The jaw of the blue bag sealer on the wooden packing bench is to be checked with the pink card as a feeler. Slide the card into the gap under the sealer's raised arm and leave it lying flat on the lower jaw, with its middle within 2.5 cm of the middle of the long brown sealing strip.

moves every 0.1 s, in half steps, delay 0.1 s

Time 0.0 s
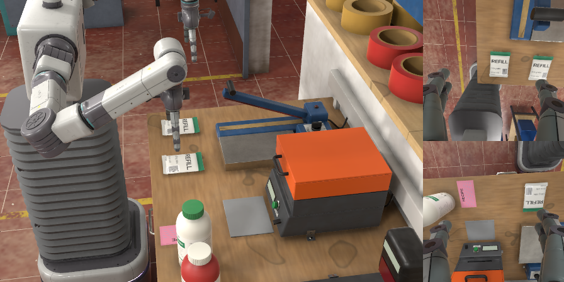C536 R469721564500600500487500599126t500425646i512574647m488574647e388701538 L478715679500600500513500401126t500575645i512426647m488426647e436669762

R497496502 L497498502
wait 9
R497500500
R498512490
R499532474500502497500
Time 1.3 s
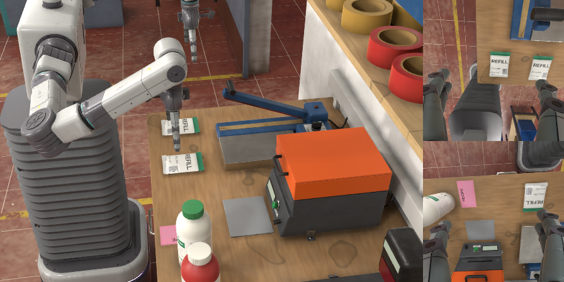C536 R469721564500600500487500599126t500425646i512574647m488574647e388702538 L478715679500600500513500401126t500575645i512426647m488426647e436669762

R498556455502502496500
R495578440502502496500
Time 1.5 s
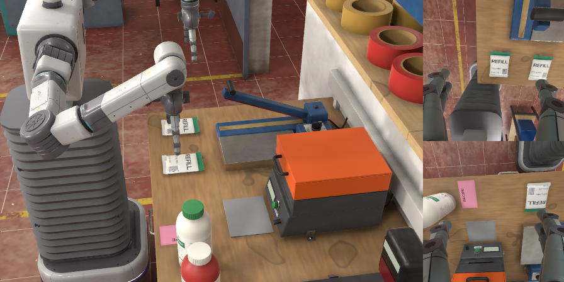C536 R469725560501600500488500599126t500425646i512574647m488574647e385707538 L478715679500600500513500401126t500575645i512426647m488426647e436669762

R490600429499502496500e464574508
R483618427e459586514
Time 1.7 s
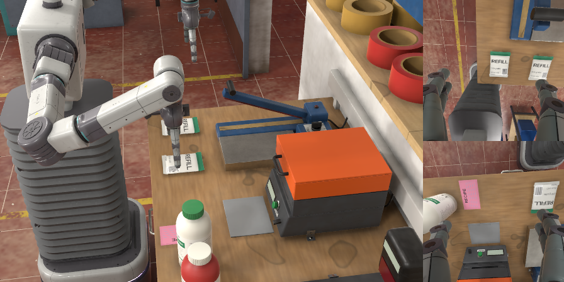C536 R469735553502600501489499599126t500425646i512574647m488574647e381714539 L478715679500600500513500401126t500575645i512426647m488426647e436669762

R476628434e459590521
R469632441e458588527 L498496504
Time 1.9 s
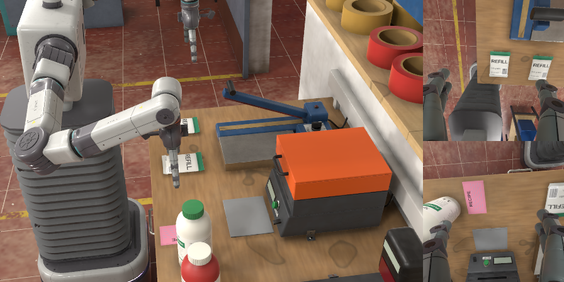C536 R468747546503600501489499599126t500425646i512574647m488574647e377724541 L478715679500600500513500401126t500575645i512426647m488426647e436669762

R467628452498500501500e460580530
R465614464498498504500e466568531
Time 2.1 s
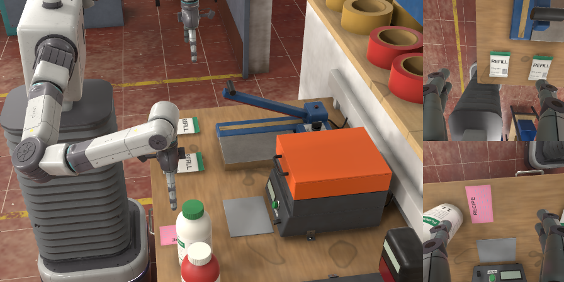C536 R465762540503600501489499599126t500425646i512574647m488574647e372733544 L478715679500600500513500401126t500575645i512426647m488426647e436669762

R468592478e476554529
R474570487497498502500e482540523
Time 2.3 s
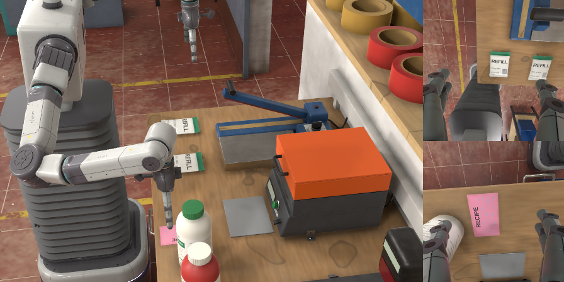C536 R461773536501600501488499599126t500425646i512574647m488574647e369739547 L478715679500600500513500401126t500575645i512426647m488426647e436669762

R484538494498498501500e492522513
R492512499
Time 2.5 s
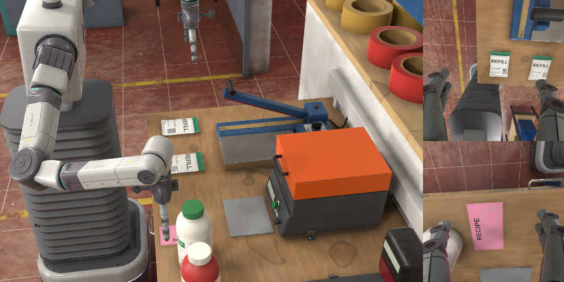C536 R459780535500600500487500599126t500425646i512574647m488574647e367742549 L478715679500600500513500401126t500575645i512426647m488426647e436669762

hold
hold
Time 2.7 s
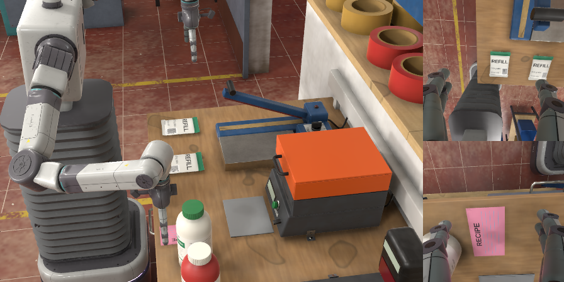C536 R459781535500600500487500599126t500425646i512574647m488574647e367742549 L479715679500600500513500401126t500575645i512426647m488426647e436669762

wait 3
R495494503
R495492503
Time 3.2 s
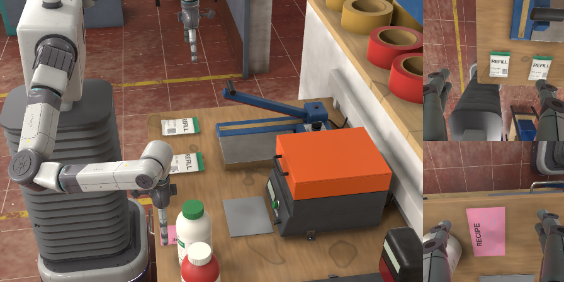C536 R458781535500600500487500599126t500425646i512574647m488574647e367742549 L478715679500600500513500401126t500575645i512426647m488426647e436669762

hold
hold
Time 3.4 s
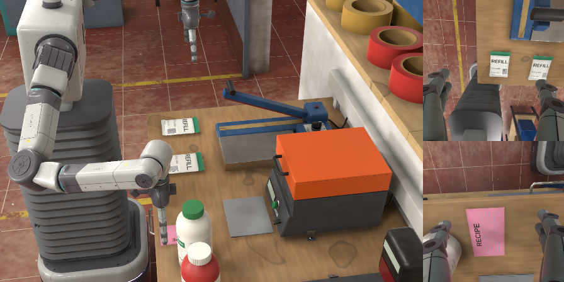C536 R458780535500600500487500599126t500425646i512574647m488574647e367742549 L478715679500600500513500401126t500575645i512426647m488426647e436669762

hold
R498498501t500504500i500496500m500496500
R500500500t500510500i500490500m500490500e501486492
R500504497t500512500i500488500m500488500e499480488
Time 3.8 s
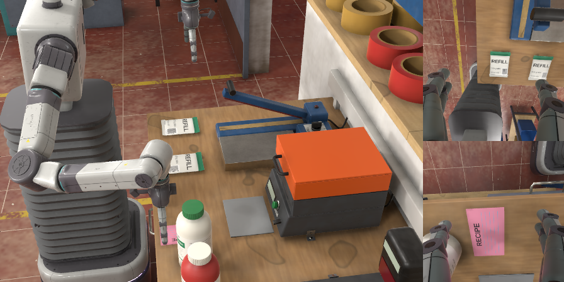C536 R458780535500600500487500599126t500427646i512571647m488571647e367741548 L478715679500600500513500401126t500575645i512426647m488426647e436669762

R500506497t500510500i500489500m500489500e502480489
R500508497t500508500i500489500m500489500
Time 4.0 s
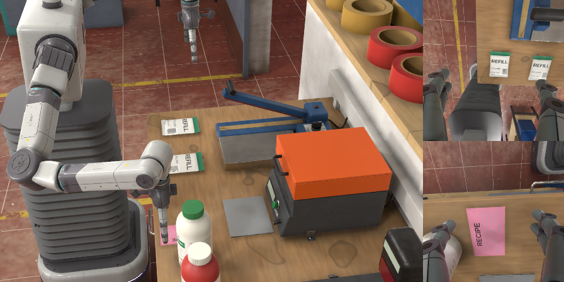C536 R459781534500600500487500599110t500436646i512563647m488563647e367739547 L478715679500600500513500401126t500575645i512426647m488426647e436669762

R500506497t500506500i500489500m500489500
R500508497t500506500i500496500m500496500
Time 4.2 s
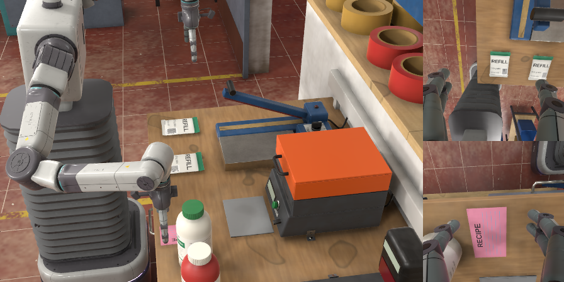C536 R459782534500600500487500599099t500440646i512557647m488557647e367739547 L478715679500600500513500401126t500575645i512426647m488426647e436669762

R502508496t500506500i500496500m500496500
R501508494t500499500
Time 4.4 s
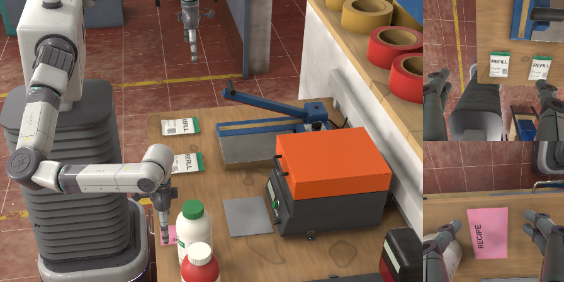C536 R459784534500600500487500599092t500444646i512553647m488553647e367739547 L478715679500600500513500401126t500575645i512426647m488426647e436669762

R501506494t500509501i500489500m500489500
R500506497t500501500i500499500m500499500
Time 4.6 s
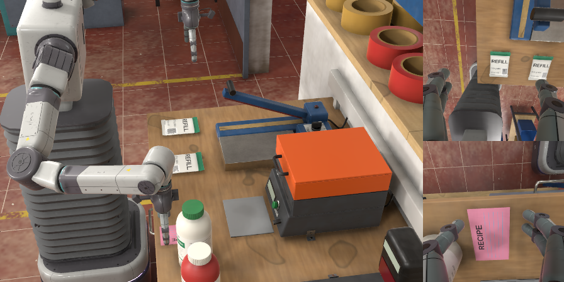C536 R460785533500600500487500599090t500445646i512551647m488551647e367739547 L478715679500600500513500401126t500575645i512426647m488426647e436669762

R500508497t500506500i500497500m500497500
R500512497t500499499i500504500m500504500
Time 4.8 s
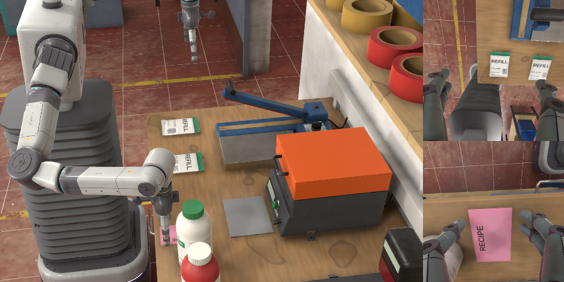C536 R460786532500600500487500599082t500449647i512547647m488547647e368739547 L478715679500600500513500401126t500575645i512426647m488426647e436669762

R499516498t500500499
R498514501
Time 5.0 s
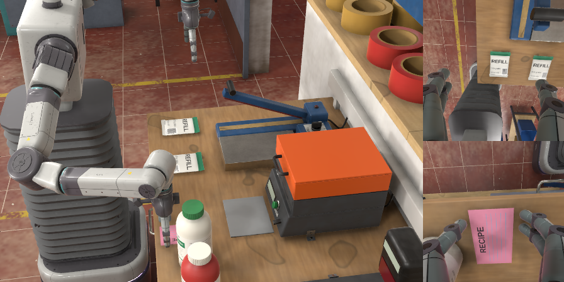C536 R460787532500600500487500599082t500449646i512549647m488549647e368739547 L478715679500600500513500401126t500575645i512426647m488426647e436669762

R497512502
R497510502498500501500
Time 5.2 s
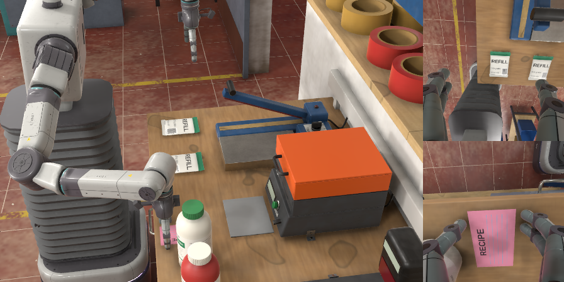C536 R460788532500600501487499599084t500449646i512550647m488550647e368739547 L478715679500600500513500401126t500575645i512426647m488426647e436669762

Ri500501500m500501500
hold
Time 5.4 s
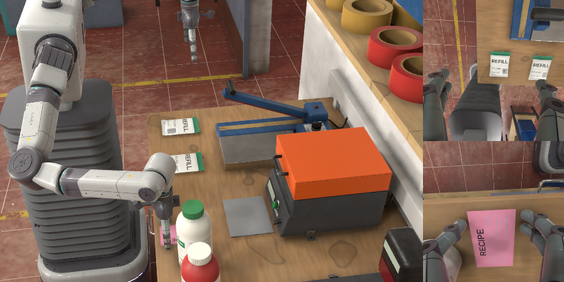C536 R460789532500600501487499599084t500449646i512549647m488549647e368739547 L478715679500600500513500401126t500575645i512426647m488426647e436669762

Rm500502500
Rt500503500i500498500m500498500
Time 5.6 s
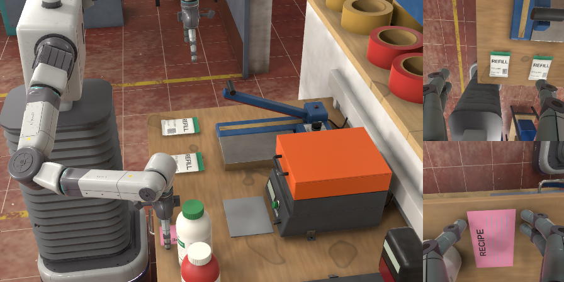C536 R460789532500600501487499599084t500449645i512550647m488550647e368739547 L478715679500600500513500401126t500575645i512426647m488426647e436669762

Rt500509496i500492496m500492496
R497510502t500512492i500488492m500488492
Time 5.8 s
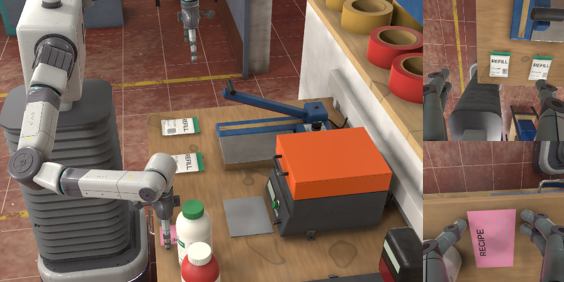C536 R460789532500600501487499599081t500450645i512549646m488549646e368739547 L478715679500600500513500401126t500575645i512426647m488426647e436669762

R497512500t500508497i500495499m500495499
R496508501t500507500i500494499m500494499
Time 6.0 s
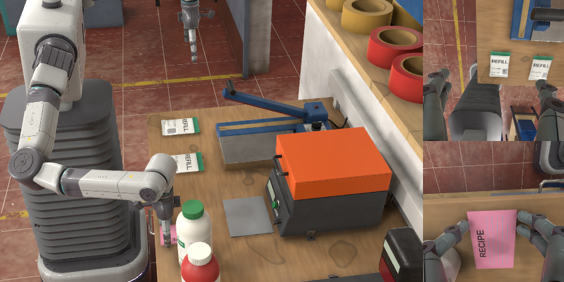C536 R461790532500600500487500599065t500458640i512540641m488540641e368739547 L479715679500600500513500401126t500575645i512426647m488426647e436669762

R496506501t500507500i500494499m500494499
hold
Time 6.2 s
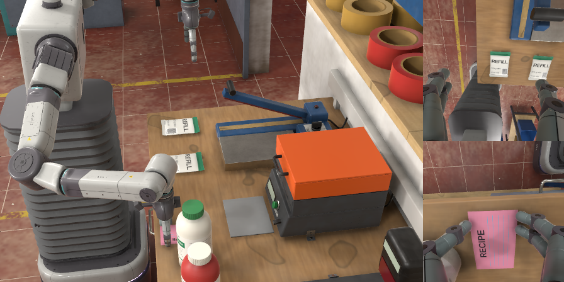C536 R461790532500600500487500599063t500459641i512539642m488539642e368739547 L478715679500600500513500401126t500575645i512426647m488426647e436669762

hold
hold
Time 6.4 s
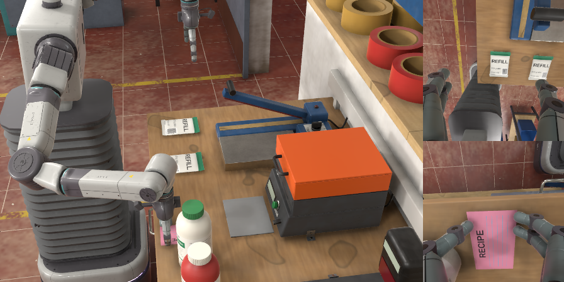C536 R461790532500600500487500599057t500463640i512537640m488536640e368739547 L478715679500600500513500401126t500575645i512426647m488426647e436669762

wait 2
R497500502
R497492502t500503499i500497499m500498499
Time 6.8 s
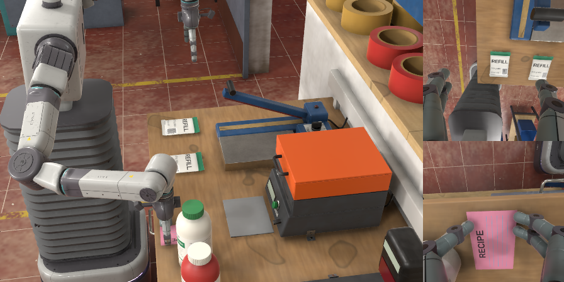C536 R461790532500600500487500599057t500463640i512537640m488536640e368739547 L478715679500600500513500401126t500575645i512426647m488426647e436669762

R497484502
R497474502
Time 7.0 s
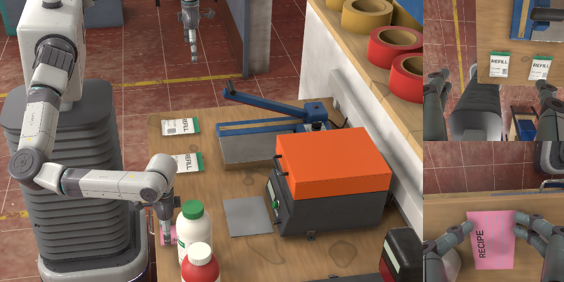C536 R461789532500600500487500599057t500462640i512537640m488536640e368739547 L479715679500600500513500401126t500575645i512426647m488426647e436669762

R496464505
R497456507
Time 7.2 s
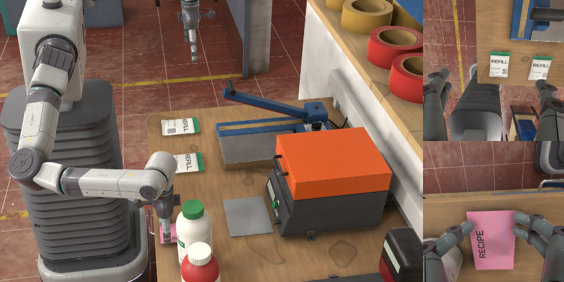C536 R460786532500600500487500599057t500462639i512537640m488537640e368738547 L478715679500600500513500401126t500575645i512426647m488426647e436669762

R501452509
R505458511e511478488
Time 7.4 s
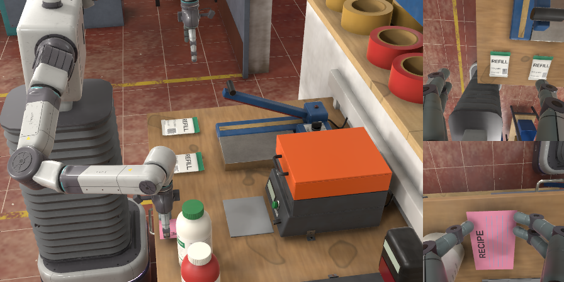C536 R461781532500600500487500599057t500462639i512537640m488537640e368737546 L478715679500600500513500401126t500575645i512426647m488426647e436669762

R504474509e508480490
R501488504
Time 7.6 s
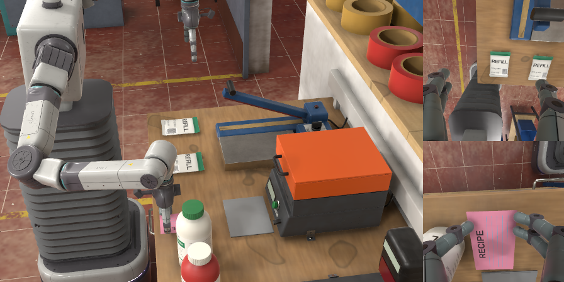C536 R461779533500600500487500599057t500462639i512537640m488537640e369735545 L478715679500600500513500401126t500575645i512426647m488426647e436669762

hold
hold
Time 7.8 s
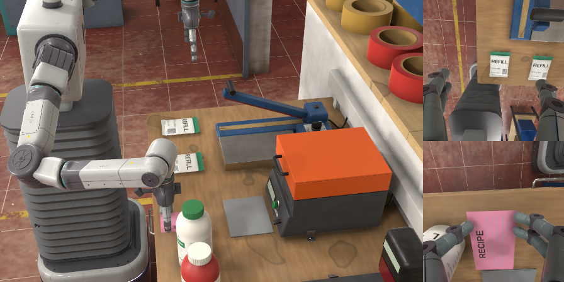C536 R462778533500600500487500599057t500462639i512537640m488537640e369735545 L478715679500600500513500401126t500575645i512426647m488426647e436669762

R504496512503496498500
R511494526507490495500
R524494544507480493500
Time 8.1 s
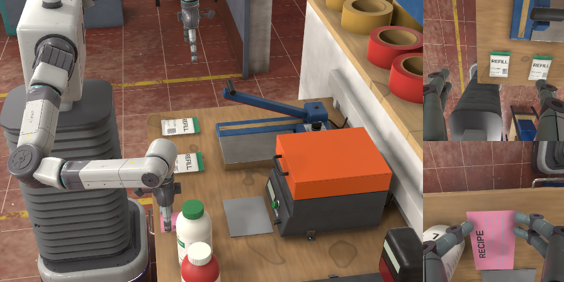C536 R462778535500600501485499599057t500462639i512537640m488537640e370735545 L478715679500600500513500401126t500575645i512426647m488426647e436669762

R533492562507472493500t500503499
R543490575507466493500
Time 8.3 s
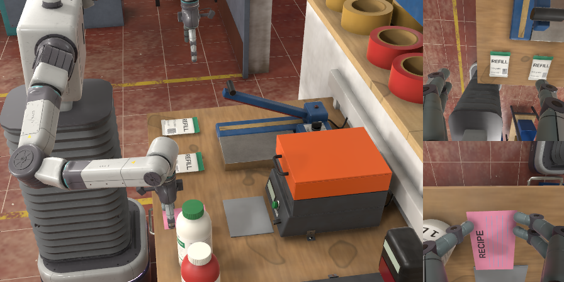C536 R465778540503600504477497597057t500462639i512537640m488537640e372735545 L478715679500600500513500401126t500575645i512426647m488426647e436669762

R548490583505462494500
R551490587504460492500m500498499
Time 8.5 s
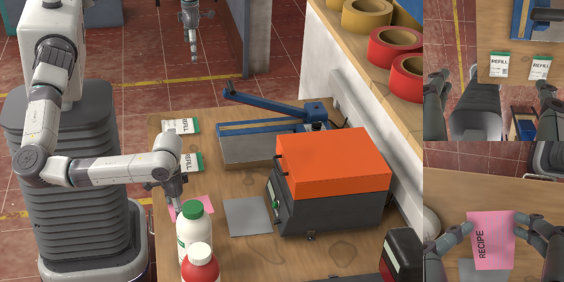C536 R470777548504600507465495594057t500462639i512537640m488537640e376733544 L478715679500600500513500401126t500575645i512426647m488426647e436669762

R549490588504462492500
R549490588504462492500
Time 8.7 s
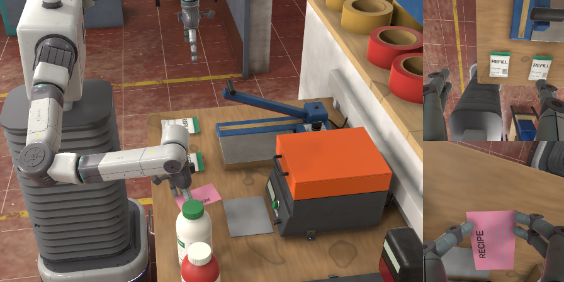C536 R476777557505600508452495588057t500462639i512537640m488537639e381730543 L479715679500600500513500401126t500575645i512426647m488426647e436669762

R549490588504462492500e560484502
R551490587503460493500e566498510
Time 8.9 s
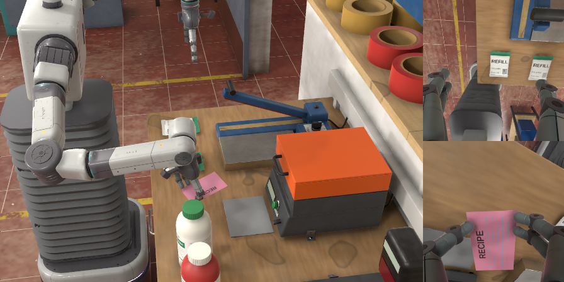C536 R481776565506599510441495581057t500462639i512537640m488537639e386728543 L478715679500600500513500401126t500575645i512426647m488426647e436669762

R551490587501460494500e571516521
R551490587500460493500e573530532
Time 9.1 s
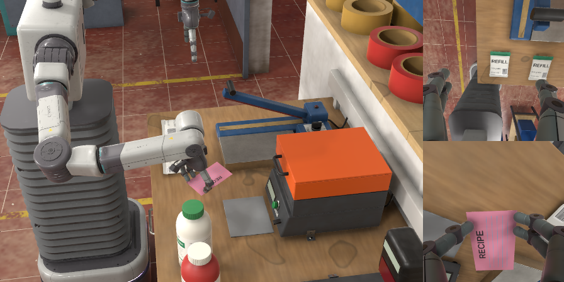C536 R486776574506599512430496571057t500462639i512537640m488537639e394729545 L478715679500600500513500401126t500575645i512426647m488426647e436669762

R550490589500462493500
R551490587499462496500
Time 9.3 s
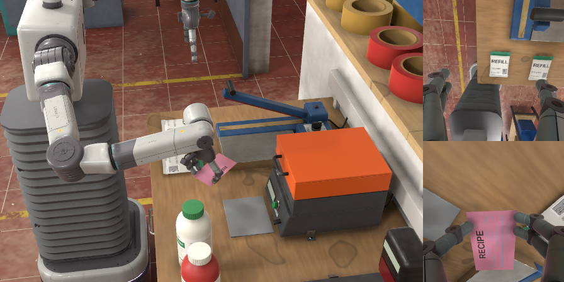C536 R492775583507599512421498561057t500462639i512537640m488537639e401733549 L479715679500600500513500401126t500575645i512426647m488426647e436669762

R553490587498460497500
R557492585496460498500
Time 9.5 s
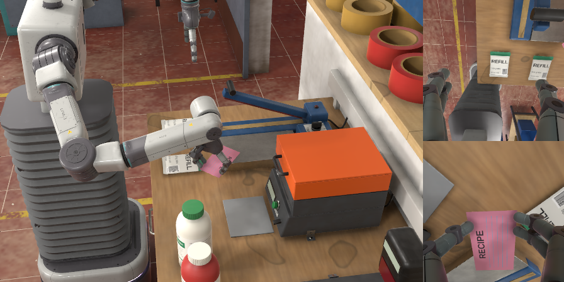C536 R497774592506599513413498549057t500462639i512537640m488537639e409736554 L478715679500600500513500401126t500575645i512426647m488426647e436669762

R562496581496462498500
R568498577494462499500
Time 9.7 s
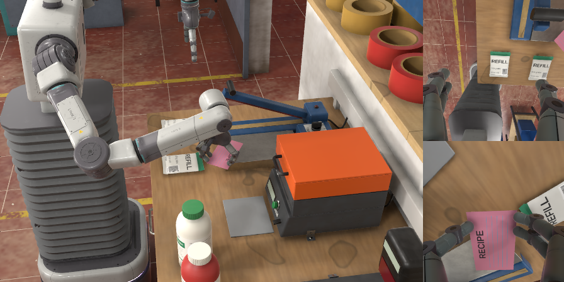C536 R503774600504599512407500536057t500462639i512537639m488537639e418738561 L478715679500600500513500401126t500575645i512426647m488426647e436669762

R571498570494462499500
R576498567496462501500
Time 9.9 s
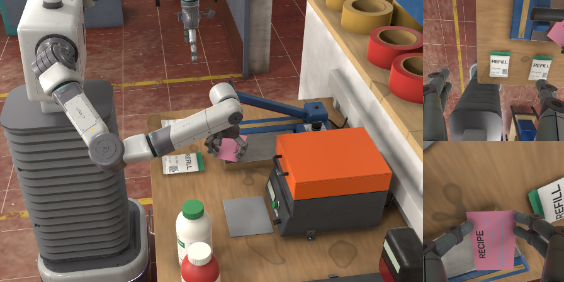C536 R511774608503599511403500523057t500462639i512537639m488537639e427738568 L479715679500600500513500401126t500575645i512426647m488426647e436669762

R576500564496464501500
R582502565497468500500
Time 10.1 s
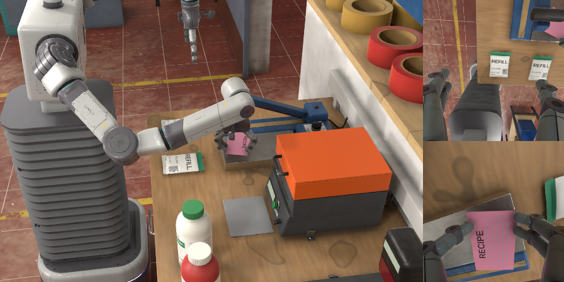C536 R518775614500600510401499510057t500462639i512537639m488537639e435736576 L479715679500600500513500401126t500575645i512426647m488426647e436669762

R587504561498472497500
R585504553499478498500
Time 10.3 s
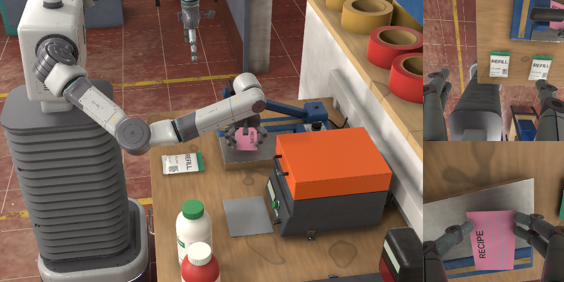C536 R527775621499600509400499499057t500462639i512536639m488536639e442733585 L479715679500600500513500401126t500575645i512426647m488426647e436669762

R578504546500484497500
R558502535500490497500
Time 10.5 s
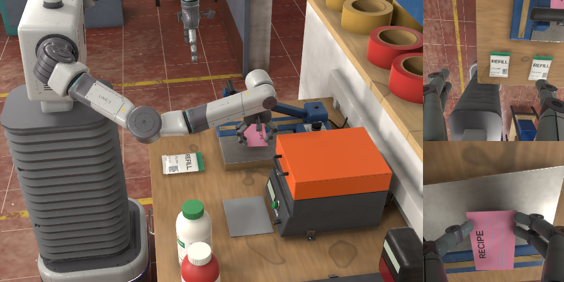C536 R536776626498600508400499491057t500462639i512536639m488536639e449727595 L479715679500600500513500401126t500575645i512426647m488426647e436669762

R535502522500494497500
R516498509
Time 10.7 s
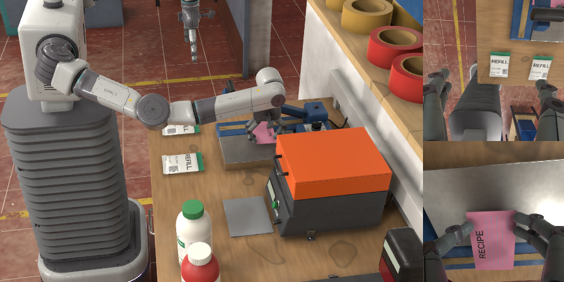C536 R542776629498600509401499488057t500462639i512536639m488536639e452724600 L479715679500600500513500401126t500575645i512426647m488426647e436669762

hold
R497498500499500498500
